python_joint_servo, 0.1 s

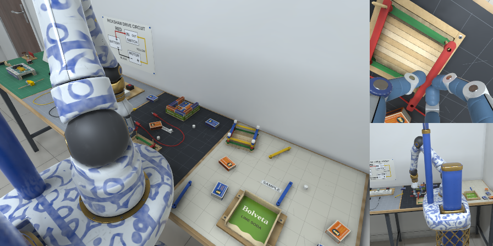R joints -68 35 -19 126 20 26 -57, 285 267 65, -1 -7 -100, -1 100 -7, 7, tips 0 -16 147, 6 6 145, -7 6 145. Torso joints 585. Base. Camera -82 -321 614, 62 50 -61, 62 -78 0
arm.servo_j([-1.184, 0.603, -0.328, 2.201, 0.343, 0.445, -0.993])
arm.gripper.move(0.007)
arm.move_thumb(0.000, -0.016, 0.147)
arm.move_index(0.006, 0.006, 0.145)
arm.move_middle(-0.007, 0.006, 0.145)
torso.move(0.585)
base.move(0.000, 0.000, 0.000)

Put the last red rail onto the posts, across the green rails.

arm.servo_j([-1.172, 0.621, -0.313, 2.202, 0.352, 0.424, -1.001])
arm.gripper.move(0.000)
arm.move_thumb(0.000, -0.011, 0.145)
arm.move_index(0.004, 0.002, 0.143)
arm.move_middle(-0.005, 0.003, 0.144)
